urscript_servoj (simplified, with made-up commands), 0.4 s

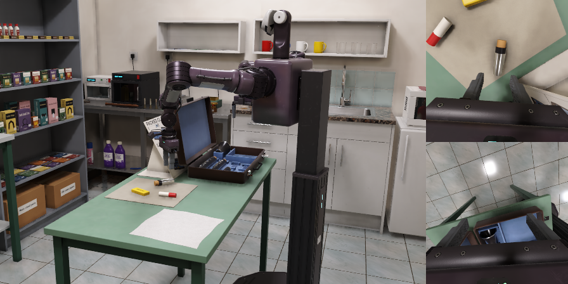R joints 132 72 -139 98 -81 10 22, 439 -442 212, 0 0 -100, -100 0 0, 110. L joints 103 51 -127 104 -62 2 22, 454 265 97, 0 0 -100, 87 -49 0, 49. Torso joints 798. Base. Camera -649 1787 650, 49 -84 -23, -86 -50 2
right: servoj([2.3101, 1.2603, -2.4199, 1.7170, -1.4054, 0.1816, 0.3782])
right: rq_move(0)
left: servoj([1.8044, 0.8833, -2.2141, 1.8190, -1.0832, 0.0299, 0.3793])
left: rq_move(141)
set_torso([0.798])
set_base([0.000, 0.000, 0.0000])

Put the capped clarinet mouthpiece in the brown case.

right: servoj([2.3072, 1.2615, -2.4213, 1.7180, -1.4008, 0.1793, 0.3787])
left: servoj([1.7871, 0.8806, -2.2129, 1.7527, -1.0763, 0.0523, 0.2858])
set_torso([0.800])
set_base([0.000, 0.000, 0.0001])
